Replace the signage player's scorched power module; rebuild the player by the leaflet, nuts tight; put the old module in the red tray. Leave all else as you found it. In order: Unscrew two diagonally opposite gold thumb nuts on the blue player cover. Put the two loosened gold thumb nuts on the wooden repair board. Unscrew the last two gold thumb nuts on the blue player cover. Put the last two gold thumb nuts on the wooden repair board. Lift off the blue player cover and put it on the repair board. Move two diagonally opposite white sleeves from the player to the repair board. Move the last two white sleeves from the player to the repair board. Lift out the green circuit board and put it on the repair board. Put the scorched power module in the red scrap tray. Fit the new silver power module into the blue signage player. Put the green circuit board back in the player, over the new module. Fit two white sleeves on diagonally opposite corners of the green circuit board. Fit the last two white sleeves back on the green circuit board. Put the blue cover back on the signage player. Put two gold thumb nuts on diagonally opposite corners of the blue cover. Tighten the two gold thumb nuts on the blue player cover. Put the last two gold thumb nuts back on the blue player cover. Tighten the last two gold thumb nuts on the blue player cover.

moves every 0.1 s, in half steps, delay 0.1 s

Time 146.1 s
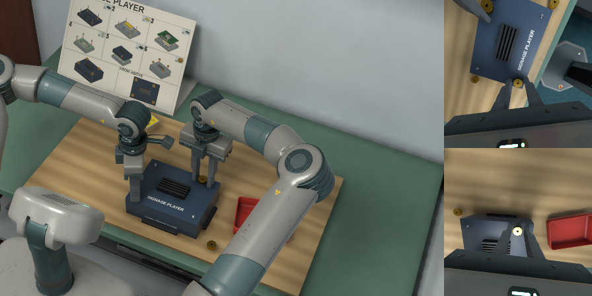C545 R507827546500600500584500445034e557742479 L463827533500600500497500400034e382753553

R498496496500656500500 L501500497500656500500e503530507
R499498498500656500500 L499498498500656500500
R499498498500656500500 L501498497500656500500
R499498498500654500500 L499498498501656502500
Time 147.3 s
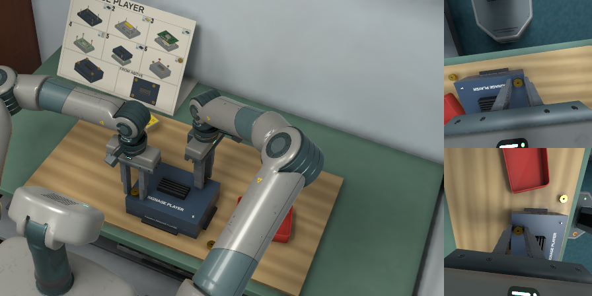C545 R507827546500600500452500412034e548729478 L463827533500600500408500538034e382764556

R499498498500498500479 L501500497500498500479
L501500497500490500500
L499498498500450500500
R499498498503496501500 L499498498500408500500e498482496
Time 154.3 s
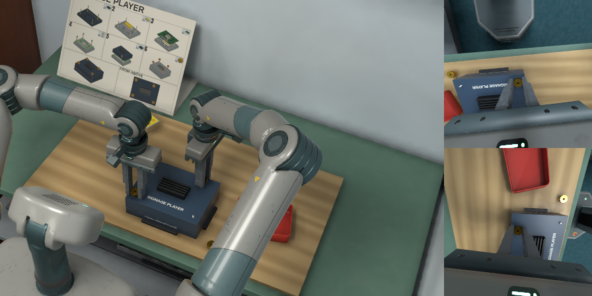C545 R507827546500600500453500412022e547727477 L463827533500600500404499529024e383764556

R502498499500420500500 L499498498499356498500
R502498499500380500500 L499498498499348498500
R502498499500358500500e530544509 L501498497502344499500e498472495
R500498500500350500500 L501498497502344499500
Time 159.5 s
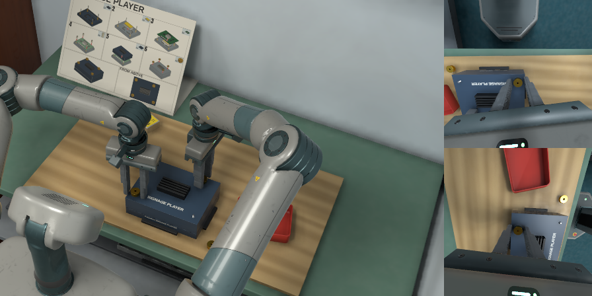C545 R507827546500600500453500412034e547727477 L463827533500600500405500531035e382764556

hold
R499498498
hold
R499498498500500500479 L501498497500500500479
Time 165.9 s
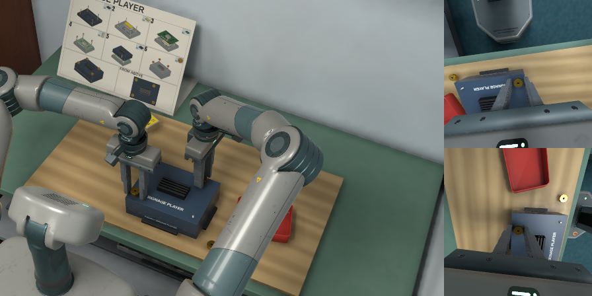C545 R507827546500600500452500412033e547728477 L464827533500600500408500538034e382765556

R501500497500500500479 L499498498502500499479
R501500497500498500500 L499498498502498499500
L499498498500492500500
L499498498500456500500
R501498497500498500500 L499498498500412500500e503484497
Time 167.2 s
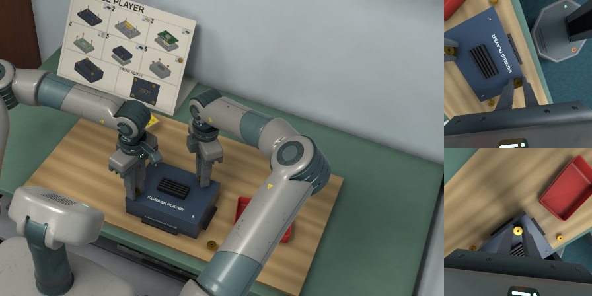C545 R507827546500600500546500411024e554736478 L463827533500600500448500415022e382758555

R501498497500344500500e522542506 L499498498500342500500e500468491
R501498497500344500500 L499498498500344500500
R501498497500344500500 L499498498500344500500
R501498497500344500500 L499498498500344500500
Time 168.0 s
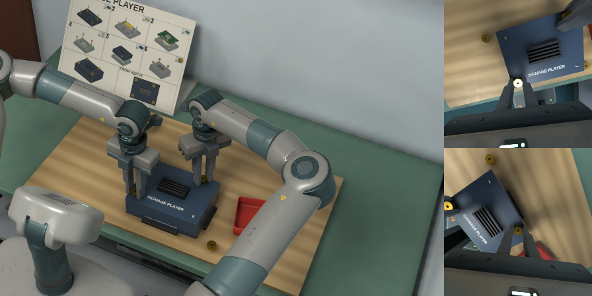C545 R507827546500600500582500557024e560748480 L463827533500600500592500460022e382747551

R501498497500344500500 L499498498500342500500
R502498499500344500500 L499498498500342500500e508458483
R502498499500344500500 L499498498500348500500
R502498499500344500500 L499498498500386500500
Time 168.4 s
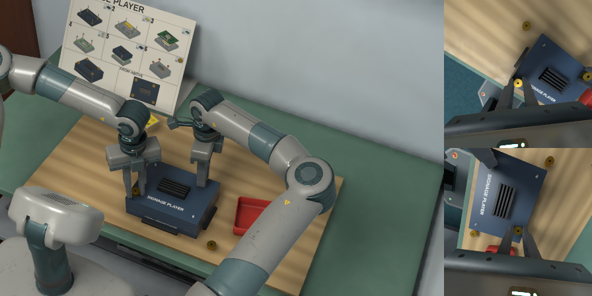C545 R507827546500600500511500599024e562753480 L463827533500600500590500543022e382741549

R502498499500346500500e504526505
R502498499500382500500
R502498499499428498500 L499498498500490500500
hold
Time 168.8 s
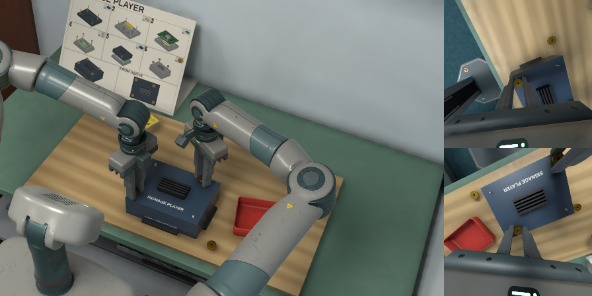C545 R507827546499600500435500576024e563757481 L463827533500600500559500580022e383737547

hold
hold
hold
R499498498500500500500
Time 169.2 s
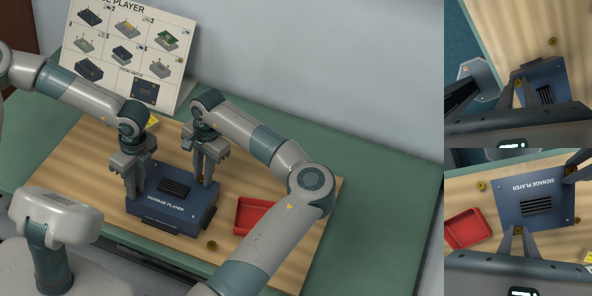C545 R507827546500600500425500566024e563758481 L463827533500600500558500581022e383737547

hold
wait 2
R499498498500508500510 L499498498500500500512
R501498497500548500500e493478499
R501498497500592500500 L500498500500504500500
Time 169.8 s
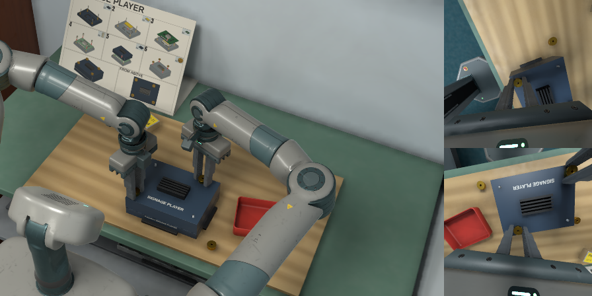C545 R507827546500600500425500566034e563758481 L463827533500600500558500581027e383737547

R501498497499628498500 L499498498500542500500
R499498498500644500500 L499498498500588500500
R499498498500652500500 L499498498500626500500
R499498498500658500500e488470499 L499498498500648500500e498540516
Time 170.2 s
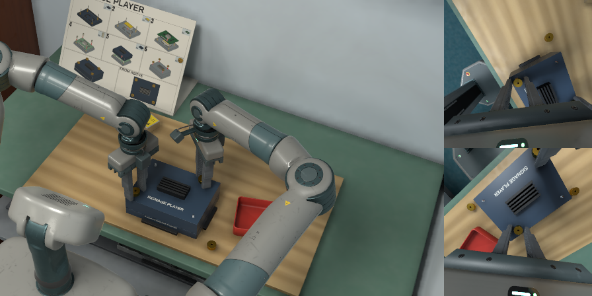C545 R507827546500600500474500596034e561753480 L463827533500600500572500570034e382739548

R499498498500660500500 L499498498500656500500
R499498498500662500500 L499498498502660499500
R499498498502662499500 L499498498502660499500
R499498498500662500500e484466498 L499500498500660500500e499540513
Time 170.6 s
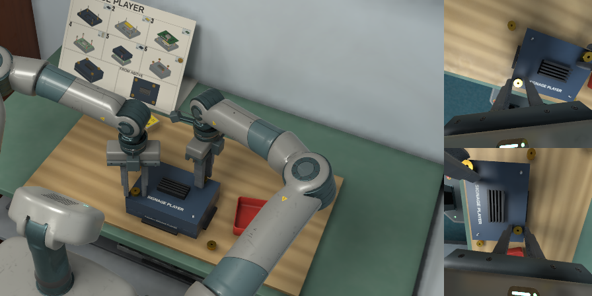C545 R507827546500600500556500583034e560748480 L463827533500600500600500495034e382745551

R499498498500660500500 L500500500500660500500
R501498497500658500500 L499498498500658500500
R499498498500656500500 L501498497500656500500
R499498498500654500500e475462498 L499498498500654500500e502532510
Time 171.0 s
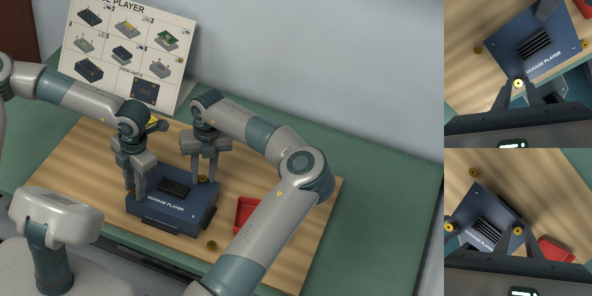C545 R507827546500600500600500510034e557742479 L463827533500600500560500420034e381751553

R499498498500654500500 L501498497500654500500
R499496498500654500500 L499498498500654500500
R500496496500654500500 L499498498500654500500
R501498497500654500500 L499500498500654500500e503530507
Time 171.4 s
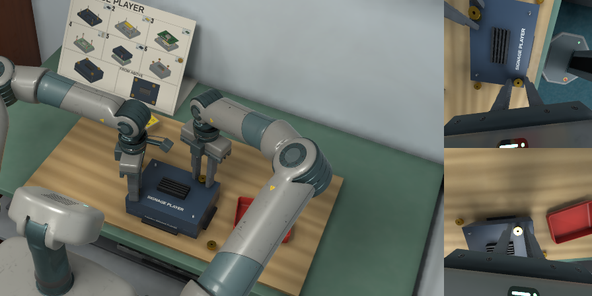C545 R507827546500600500573500432034e554736478 L463827533500600500480500402034e382756554

R499498498500652500500 L499500498500654500500
R499498498500652500500e454454500 L499498498500654500500
R499496498500636500500 L499498498500654500500
R499498498499594498500 L499498498500654500500
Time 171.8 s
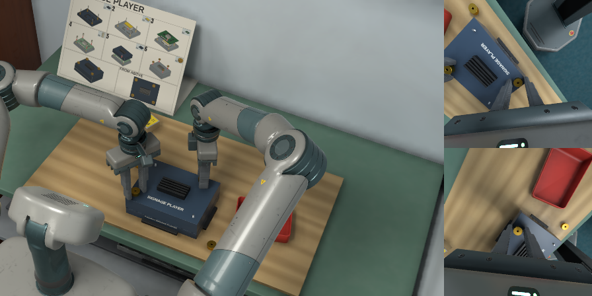C545 R507827546500600500499500400034e549729477 L463827533500600500414500449034e382760555

L501500497500640500500e504522505
R501498497500520500500 L501498497500598500500
hold
L501498497
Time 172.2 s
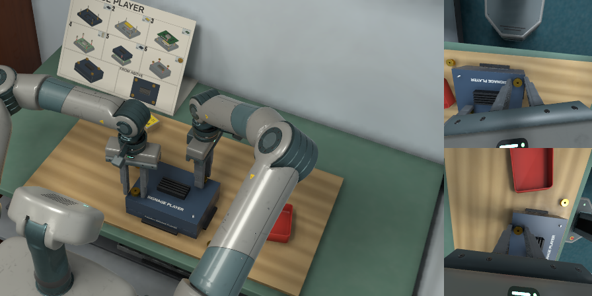C545 R507827546500600500459500409034e544724477 L463827533500600500403500522034e382764556

hold
R499498498
hold
R499498498500500500479 L499498498502500499479
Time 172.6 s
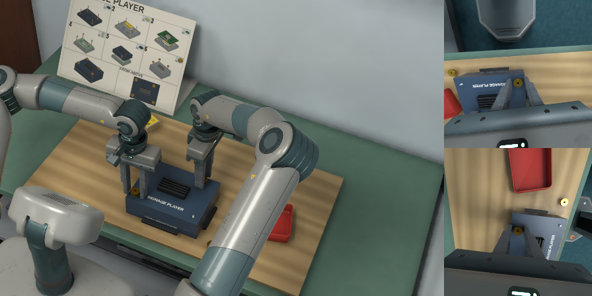C545 R507827546500600500458500409034e545724477 L463827533500600500405500531034e382764556

R499498498500498500500
L499498498502484499500
L499498498500442500500
R499498498500486500500 L499498498500396500500
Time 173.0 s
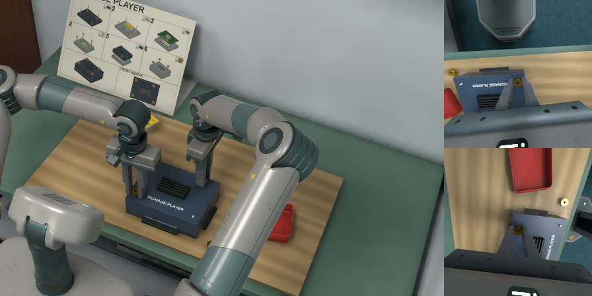C545 R507827546500600500459500409022e544724477 L463827533500600500405500530024e382764556

R499498498500446500500 L499498498500366500500
R502498499500402500500 L499498498500352500500e502478495
R502498499500370500500 L499498498500348500500
R502498499500354500500 L499498498500346500500
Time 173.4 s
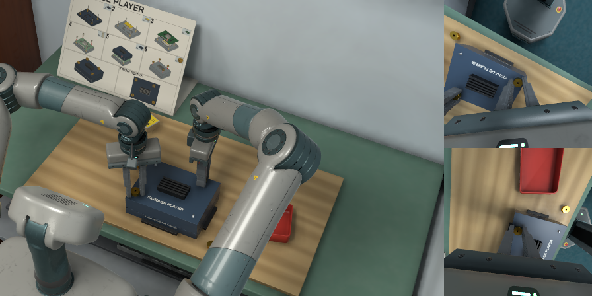C545 R507827546500600500481500402022e547727477 L463827533500600500405500469024e382762555

R500498500500348500500 L499498498500346500500e499472494
R500498500500346500500 L499498498500346500500
R500498500500346500500 L499498498500346500500
R500498500500346500500 L499498498500346500500e500470491
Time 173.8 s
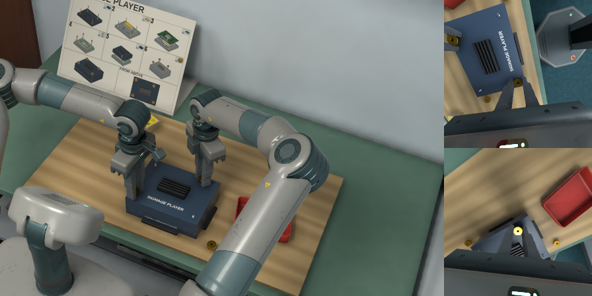C545 R507827546500600500558500418022e553734478 L463827533500600500460500408024e382757554

R499498498500346500500e521544508 L499498498500346500500
R499498498500348500500 L499498498500346500500
R499498498500346500500 L500498500502344499500
R499498498500342500500e516538506 L500498500502342499500
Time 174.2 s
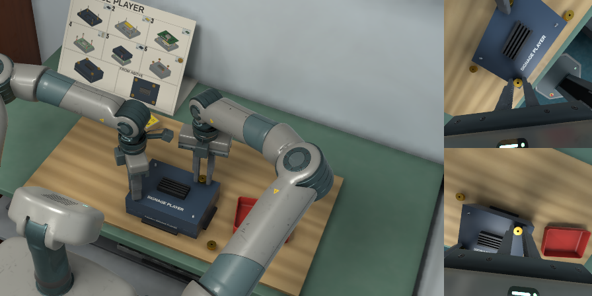C545 R507827546500600500599500488022e556741479 L463827533500600500542500409024e381752553

R499498498500340500500 L500498500500340500500
R499498498500338500500 L500498500500338500500e505462487
R501498497500338500500 L500498500502338499500
R501498497500338500500 L499498498502338499500
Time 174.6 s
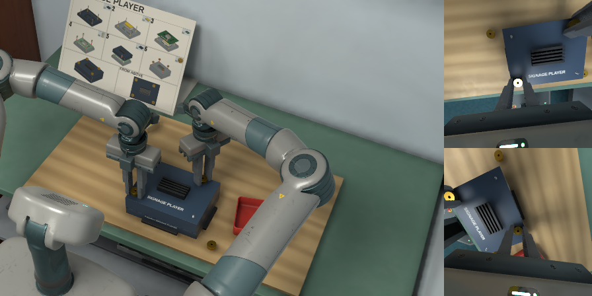C545 R507827546500600500573500568022e559747480 L463827533500600500596500473024e382747551

R501498497500340500500 L499498498502340499500
R501500497500344500500e507532506 L500498500500344500500e510460483
R501498497500346500500 L500496500500374500500
R501498497500346500500 L500494500501420502500
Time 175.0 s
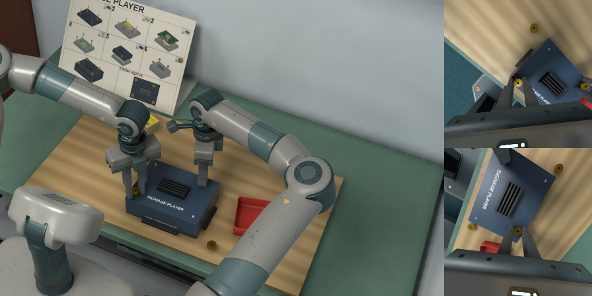C545 R507827546500600500495500600022e561752480 L463827533500600500583500556024e382740549

R501496497499370498500
R501494497499416498500 L499494498
R501494497499458498500
R499494498500484500500
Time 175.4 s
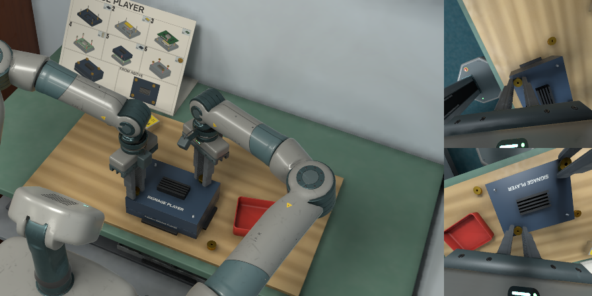C545 R507826546500600500430500571022e562756481 L464826533500600500559500581024e383737547

hold
L499498498
R499498498
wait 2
R499490498 L499490498
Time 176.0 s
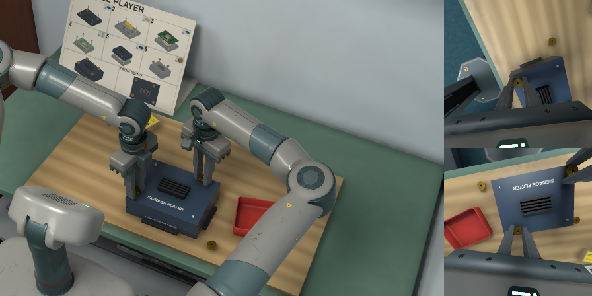C545 R507826546500600500425500566022e562756481 L464826533500600500558500581024e383736547

R502482499500504500500 L497482499500504500500
R512470501500526500500 L491470500500526500500
R524464505500556500500e499474492 L481464497500554500500
R539466509500590500500e503470486 L469466498500588500500
